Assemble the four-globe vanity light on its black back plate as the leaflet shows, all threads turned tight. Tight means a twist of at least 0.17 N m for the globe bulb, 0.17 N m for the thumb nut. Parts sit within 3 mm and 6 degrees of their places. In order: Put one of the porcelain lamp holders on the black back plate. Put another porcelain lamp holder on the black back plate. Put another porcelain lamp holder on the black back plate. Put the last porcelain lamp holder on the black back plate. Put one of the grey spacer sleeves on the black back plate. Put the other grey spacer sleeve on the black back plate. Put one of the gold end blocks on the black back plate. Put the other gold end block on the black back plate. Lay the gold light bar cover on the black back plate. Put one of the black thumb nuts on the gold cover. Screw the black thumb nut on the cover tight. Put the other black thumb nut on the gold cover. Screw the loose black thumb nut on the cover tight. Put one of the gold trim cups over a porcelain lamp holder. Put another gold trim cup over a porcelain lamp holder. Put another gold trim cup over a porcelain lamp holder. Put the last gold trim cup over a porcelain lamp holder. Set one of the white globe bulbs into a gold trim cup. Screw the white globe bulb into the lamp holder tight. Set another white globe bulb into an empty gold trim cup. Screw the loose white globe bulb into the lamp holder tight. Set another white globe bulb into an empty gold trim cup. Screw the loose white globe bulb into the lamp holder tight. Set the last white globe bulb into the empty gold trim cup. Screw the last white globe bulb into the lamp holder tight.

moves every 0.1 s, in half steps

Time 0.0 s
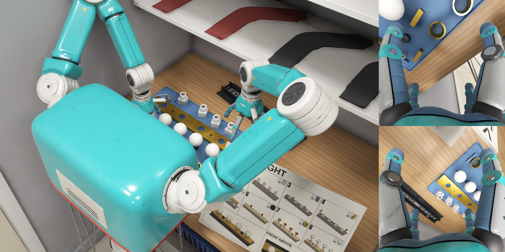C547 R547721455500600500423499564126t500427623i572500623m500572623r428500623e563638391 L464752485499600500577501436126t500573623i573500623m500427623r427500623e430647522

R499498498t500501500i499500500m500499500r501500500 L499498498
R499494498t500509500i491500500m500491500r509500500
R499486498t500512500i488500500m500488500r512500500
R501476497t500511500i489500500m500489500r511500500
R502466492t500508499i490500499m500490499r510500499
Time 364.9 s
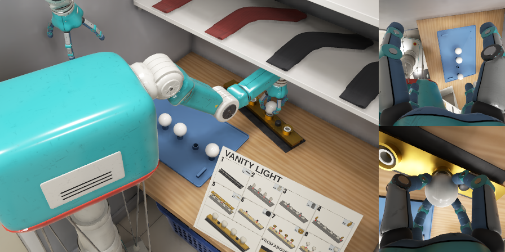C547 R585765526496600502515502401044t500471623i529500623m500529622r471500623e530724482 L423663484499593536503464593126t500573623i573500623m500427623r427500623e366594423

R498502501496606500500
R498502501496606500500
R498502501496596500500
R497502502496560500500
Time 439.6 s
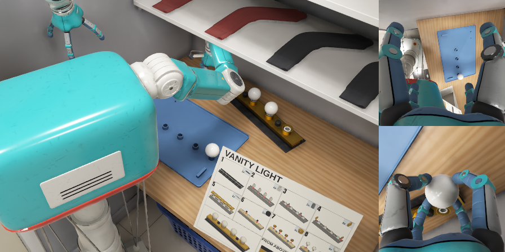C547 R525760563500600500564500577045t500471623i529500623m500530623r470500623e535713490 L422663484499593536503464593126t500573623i573500623m500427623r427500623e366594423

R499500498e455546502
R499500498e450542505
R498500497e447538507
R498498497497498499500e446532509
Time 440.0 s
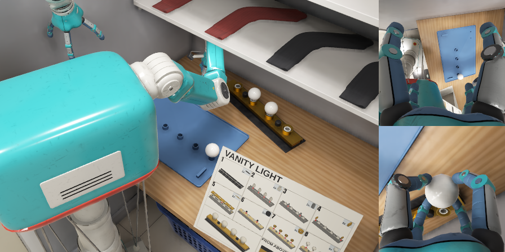C547 R525760563500600500564500577045t500471623i529500623m500530623r470500623e524722491 L422663484499593536503464593126t500573623i573500623m500427623r427500623e366593423

Re445528512
R499498498500500500500e456520511
Re477510504
hold
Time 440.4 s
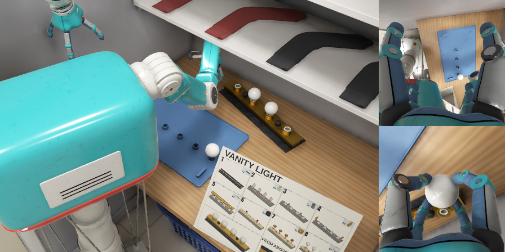C547 R525760563500600500563500577045t500471623i529500623m500530623r470500623e515726493 L422663484499593536503464593126t500573623i573500623m500427623r427500623e366594423

hold
R508496510500498500500
R517494523503496501500
R536492535503494501500
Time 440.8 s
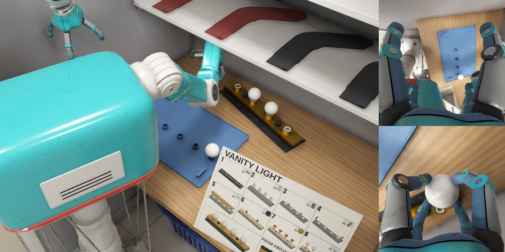C547 R528760566500600501562499579045t500471623i529500623m500530623r470500623e516724495 L422663484499593536503464593126t500573623i573500623m500427623r427500623e366594423

R556492540505490502500
R578492516506486503500
R591494486506484503500
R592494476503484501500i483499494r517499495
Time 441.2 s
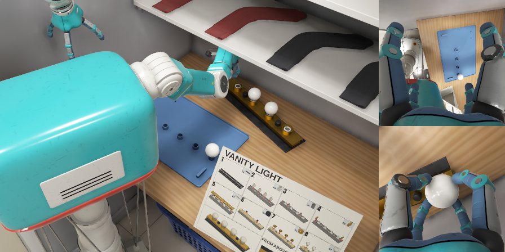C547 R545759569498600504553498585045t500471623i529500623m500530623r470500623e523717497 L422663484499593536503464593126t500573623i573500623m500427623r427500623e366594423

R582494479501486497500
R559498488497488495500
R537502496495492496500
R516500500
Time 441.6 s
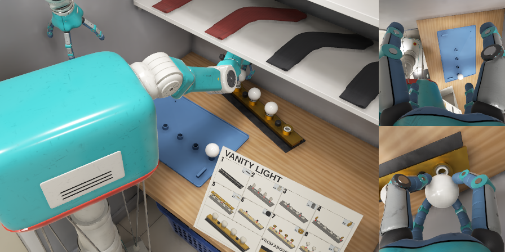C547 R557759567500600502547498588045t500471623i529500623m500530623r470500623e529712498 L422663484499593536503464593126t500573623i573500623m500427623r427500623e366594423

hold
hold
hold
Re491504505
Re483508510
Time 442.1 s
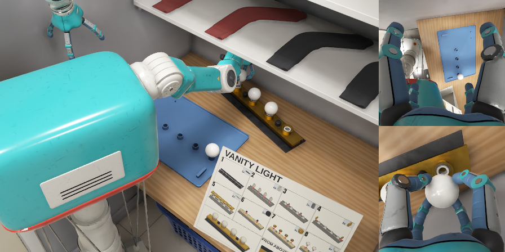C547 R557759567500600502547498588045t500471623i529500623m500530623r470500623e529711498 L422663484499593536503464593126t500573623i573500623m500427623r427500623e366594423

R499500498
Ri483499494r517499494
hold
hold
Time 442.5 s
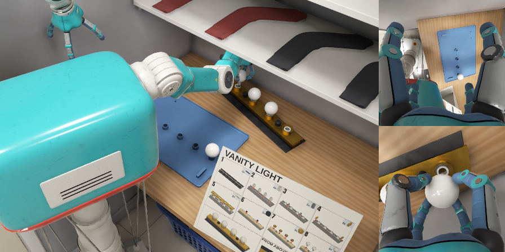C547 R557759567500600502547498588045t500471623i529500623m500530623r470500623e527712499 L422663484499593536503464593126t500573623i573500623m500427623r427500623e367594423

R497498499e493504504
R495500498500498500500i483499494r517499494
R492504498i483499494r517499494
R495506498i483499494r517499494
